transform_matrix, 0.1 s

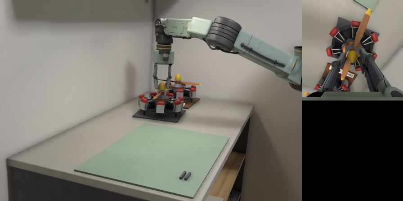R 800 -46 136, 0 0 -100, 89 46 0, 38. Base. Camera 262 1408 442, 36 -90 -24, -92 -38 5
matrix: -0.456 0.890 -0.001 0.800 0.890 0.456 -0.003 -0.046 -0.002 -0.002 -1.000 0.136; gripper: 0.038
base: 0.000 0.000 0.000

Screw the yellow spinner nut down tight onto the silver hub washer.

matrix: -0.456 0.890 -0.001 0.800 0.890 0.456 -0.003 -0.046 -0.002 -0.002 -1.000 0.135; gripper: 0.017
